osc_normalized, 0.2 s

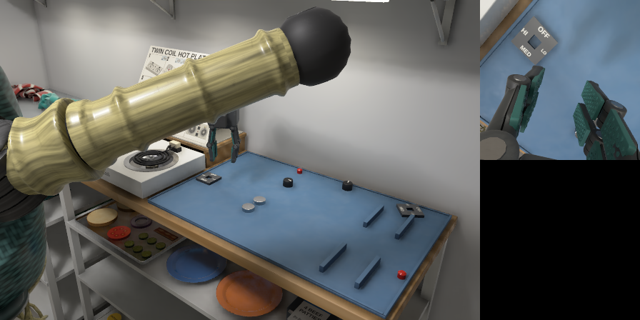R 667 -159 977, 0 0 -100, 51 -86 0, 48. Base. Camera -146 -884 1444, 71 58 -41, 63 -77 0

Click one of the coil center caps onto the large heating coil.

[-0.022, -0.301, -0.017, 0.004, 0.002, -0.147, 0.14, 0.000, 0.000, 0.000]
